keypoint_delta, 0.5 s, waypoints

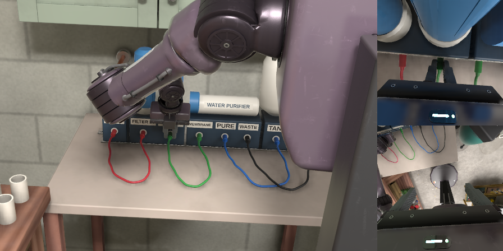R 293 98 956, 0 100 0, 99 0 -14, 110. L -28 633 1220, 0 91 42, 100 0 -2, 13. Base. Camera 686, 2 44 90, 100 -4 0

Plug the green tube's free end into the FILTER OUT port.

R500500499 L501499498524500499476500500 B500500500
